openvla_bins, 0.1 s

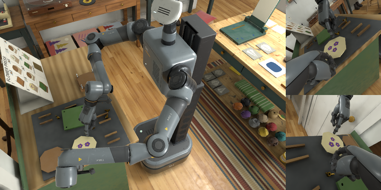R -271 159 1143, 5 56 83, -51 72 -46, 0, tips 35 77 94, 29 107 121, 6 40 65, -13 37 60. L -296 354 987, 3 68 73, 37 67 -64, 0, tips 36 -77 95, 29 -109 121, 6 -41 65, -13 -37 60. Base. Camera 1046, 0 -62 -78

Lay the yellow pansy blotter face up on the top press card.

128 128 128 128 128 128 0 128 128 128 128 128 128 128 128 128 128 128 128 128 128 128 128 128 128 0 128 128 128 128 128 128 128 128 128 128 128 128 128 128 128
